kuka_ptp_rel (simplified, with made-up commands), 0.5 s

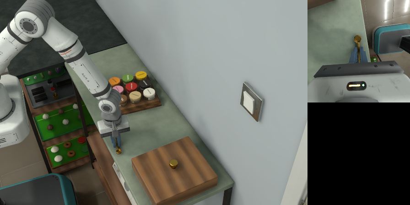R joints 31 41 113 -1 26 -118, 477 -254 15, 0 -1 -100, -100 4 0, 7. Torso joints 544. Base. Camera 319 -1281 1186, 22 70 -68, 94 -33 -4

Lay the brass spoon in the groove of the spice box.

PTP_REL {A1 -1.10, A2 -4.87, A3 1.03, A4 0.03, A5 3.85, A6 1.06}
GRIP(0.2)
